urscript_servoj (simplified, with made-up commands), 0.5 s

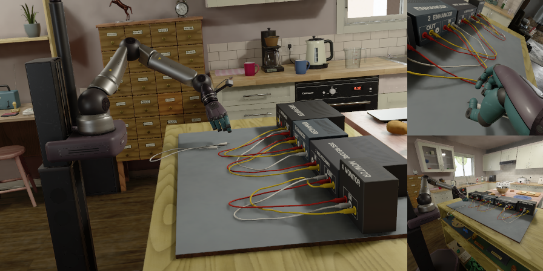R joints -66 62 -69 103 16 38 95, 558 17 60, 29 -7 -95, 9 -99 10, 11, tips 18 29 106, 18 66 108, 7 44 74, -10 40 66, -22 39 60. Torso joints 707. Base. Camera 419 -1658 547, 2 96 -28, 100 -5 -8
servoj([-1.1495, 1.0760, -1.2019, 1.7987, 0.2865, 0.6606, 1.6666])
rq_move(225)
set_thumb([0.018, 0.029, 0.106])
set_index([0.018, 0.066, 0.108])
set_middle([0.007, 0.044, 0.074])
set_ring([-0.010, 0.040, 0.066])
set_little([-0.022, 0.039, 0.060])
set_torso([0.707])
set_base([0.000, 0.000, 0.0000])

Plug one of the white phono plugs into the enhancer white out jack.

servoj([-1.1959, 0.9270, -1.1883, 1.9784, 0.2930, 0.5700, 1.5764])
rq_move(226)
set_thumb([0.018, 0.028, 0.106])
set_little([-0.021, 0.039, 0.059])
